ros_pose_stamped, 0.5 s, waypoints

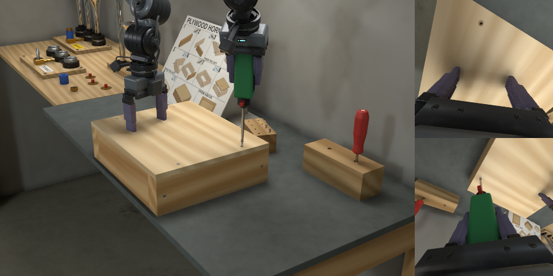R 440 -278 268, 25 21 -94, -61 79 1, 46. L 331 -31 113, 0 0 -100, 98 18 0, 94. Base. Camera -329 -1126 612, 57 72 -40, 79 -62 0
right_pose: {position: {x: 0.4397, y: -0.2784, z: 0.2676}, orientation: {x: -0.316, y: 0.934, z: 0.059, w: 0.156}}
right_gripper: {position: 0.0460}
left_pose: {position: {x: 0.3305, y: -0.0312, z: 0.1131}, orientation: {x: 0.639, y: 0.770, z: 0.000, w: 0.000}}
left_gripper: {position: 0.0939}
base: {forward: 0.0000, left: 0.0000, turn_left: 0.000}

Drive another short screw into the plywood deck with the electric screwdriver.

right_pose: {position: {x: 0.4380, y: -0.2783, z: 0.2546}, orientation: {x: -0.311, y: 0.935, z: 0.056, w: 0.163}}
right_gripper: {position: 0.0365}
left_pose: {position: {x: 0.3302, y: -0.0296, z: 0.1062}, orientation: {x: 0.639, y: 0.769, z: -0.002, w: 0.002}}
left_gripper: {position: 0.0940}
base: {forward: 0.0000, left: 0.0001, turn_left: 0.000}
